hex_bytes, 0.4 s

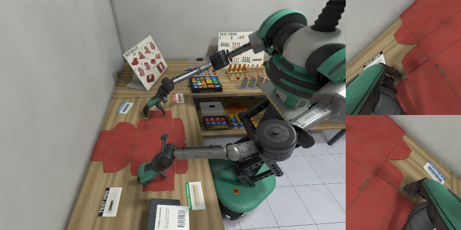R -117 693 730, 10 99 -1, -99 10 -3, 96, tips 15 -12 123, 21 105 124, 4 106 125, -13 106 121, -28 103 103. L -102 696 322, 12 99 1, 99 -12 4, 72, tips 15 12 123, 15 -106 123, 6 -43 75, -10 -40 66, -22 -39 60. Base. Camera 713, -1 69 72, 100 1 0

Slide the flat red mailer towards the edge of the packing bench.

8307BD7F780080080000080080080080080080080E80C80680080080080080080082B8457FF800800800406800800800800800800800800800800800800800800800800800800
